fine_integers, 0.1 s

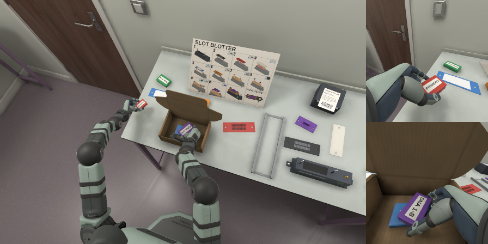R 620 60 39, 31 53 -79, 86 -50 0, 59, tips 12 -10 103, 13 86 105, 5 37 60, -8 34 53. L 677 351 77, 56 -53 -64, -68 -73 1, 25, tips 12 -12 104, 12 -63 105, 5 -38 53, -9 -36 46. Base. Camera 219 -181 1184, 35 23 -91, 33 -94 -11
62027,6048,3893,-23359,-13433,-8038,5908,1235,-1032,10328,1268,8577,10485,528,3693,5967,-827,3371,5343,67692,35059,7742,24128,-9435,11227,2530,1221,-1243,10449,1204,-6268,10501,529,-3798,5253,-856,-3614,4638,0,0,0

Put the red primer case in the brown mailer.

62066,6034,6049,-23361,-13433,-8035,5837,1239,-1016,10332,1265,8687,10418,528,3647,6211,-844,3395,5489,66878,33004,8356,23929,-9709,11122,981,1263,-2138,10355,1314,-5362,10336,531,-3801,5244,-854,-3618,4630,2,-1,-1
